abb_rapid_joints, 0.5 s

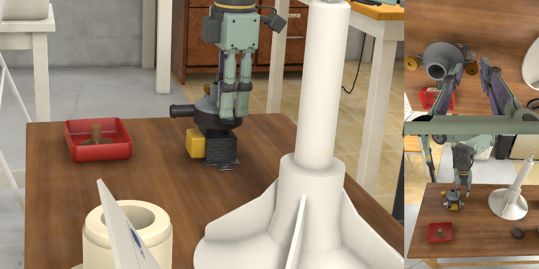R joints -59 100 79 102 78 98 141, 712 55 777, 0 0 -100, 12 99 0, 34. Torso joints 475. Camera 1211 951 1106, -42 -83 -35, -90 44 4
MoveAbsJ [-58.8,100.0,79.0,102.2,77.5,98.5,141.4], vmax, fine, tool0;
g_MoveTo 33.7;
Set_torso [474.6];

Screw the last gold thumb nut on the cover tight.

MoveAbsJ [-58.4,101.8,77.0,100.7,75.5,100.3,141.9], vmax, fine, tool0;
g_MoveTo 74.0;
